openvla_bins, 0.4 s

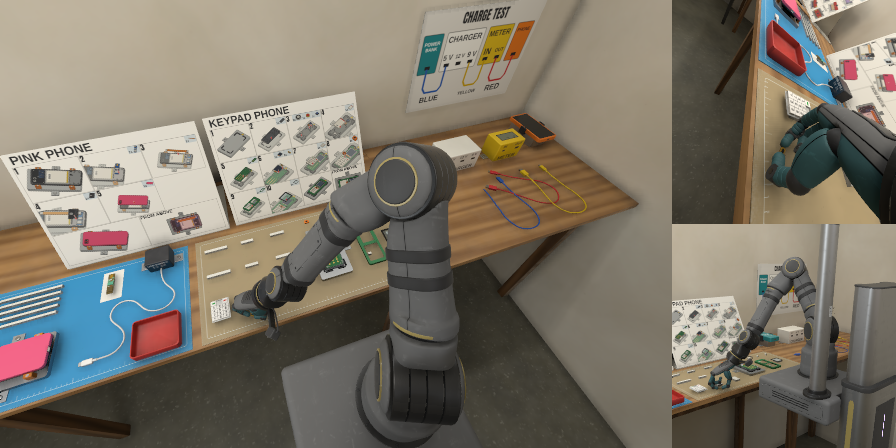R -198 220 713, 0 63 78, -97 -19 15, 3, tips 15 27 90, 15 50 91, 6 37 57. Base. Camera 692, 0 -62 -78

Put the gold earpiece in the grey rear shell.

129 116 116 128 128 128 2 128 128 128 128 128 128 128 128 128 128 128 128
